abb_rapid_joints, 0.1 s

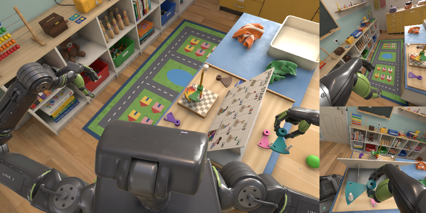R joints 133 119 -103 105 118 -100 -23, 232 -463 1021, -19 34 -92, 86 50 1, 22, tips 14 27 124, 24 64 125, 6 65 125, -10 42 56, -22 42 51. L joints 91 66 -53 121 88 -86 61, 423 215 1148, 0 -34 -94, -100 0 -1, 63, tips 15 -8 125, 24 -86 126, 6 -86 125, -10 -40 66, -21 -39 59. Torso joints 394. Base. Camera -59 -35 1713, 54 1 -84, -7 -100 -6
T_ROB_R: MoveAbsJ [132.6,119.0,-102.8,105.0,117.5,-100.3,-23.0], vmax, fine, tool0;
T_ROB_R: g_MoveTo 22.4;
T_ROB_R: Set_thumb [14.3,27.0,124.0];
T_ROB_R: Set_index [23.7,63.9,125.1];
T_ROB_R: Set_middle [5.9,64.8,124.7];
T_ROB_R: Set_ring [-9.7,42.3,55.9];
T_ROB_R: Set_little [-22.1,41.8,50.7];
T_ROB_L: MoveAbsJ [90.7,66.1,-52.9,120.8,88.4,-86.4,61.4], vmax, fine, tool0;
T_ROB_L: g_MoveTo 62.6;
T_ROB_L: Set_thumb [15.0,-8.1,124.5];
T_ROB_L: Set_index [23.7,-85.7,125.5];
T_ROB_L: Set_middle [6.3,-85.7,125.3];
T_ROB_L: Set_ring [-9.7,-40.5,66.4];
T_ROB_L: Set_little [-21.4,-38.8,59.2];
Set_torso [394.2];
Set_base [0.0,0.0,0.0];

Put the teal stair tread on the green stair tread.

T_ROB_R: MoveAbsJ [129.4,110.3,-96.4,101.9,123.5,-102.0,-18.8], vmax, fine, tool0;
T_ROB_R: g_MoveTo 7.5;
T_ROB_R: Set_thumb [15.3,38.6,121.0];
T_ROB_R: Set_index [22.6,57.6,123.4];
T_ROB_R: Set_middle [5.9,59.8,123.0];
T_ROB_R: Set_ring [-9.8,41.8,56.4];
T_ROB_R: Set_little [-21.8,41.9,50.5];
T_ROB_L: MoveAbsJ [90.8,66.0,-52.9,120.7,88.4,-86.5,61.3], vmax, fine, tool0;
T_ROB_L: g_MoveTo 63.0;
T_ROB_L: Set_thumb [15.3,-7.5,124.5];
T_ROB_L: Set_index [23.6,-85.9,125.5];
T_ROB_L: Set_middle [6.3,-85.8,125.3];
T_ROB_L: Set_ring [-9.7,-40.5,66.7];
T_ROB_L: Set_little [-21.2,-38.8,59.1];
Set_base [0.1,0.1,0.0];
